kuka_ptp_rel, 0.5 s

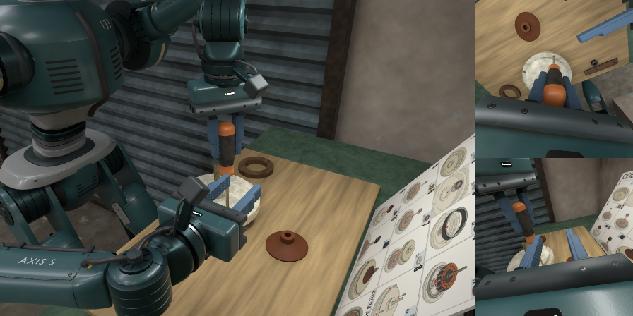R joints 55 39 -56 72 -29 65 -88, 542 -91 1022, -1 100 0, 100 1 0, 44. L joints 118 6 -112 79 -59 78 26, 472 -18 1039, 1 0 -100, -63 -78 0, 29. Torso joints 383. Base. Camera 759 -464 1318, -44 75 -49, 86 51 0

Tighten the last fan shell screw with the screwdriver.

R: PTP_REL {A1 0.01, A2 -0.06, A3 -0.01, A4 -0.11, A5 -0.01, A6 0.05, A7 -0.03}
L: PTP_REL {A1 6.14, A2 -3.48, A3 -9.01, A4 -0.15, A5 9.77, A6 -5.85, A7 57.55}
L: GRIP(0.0)
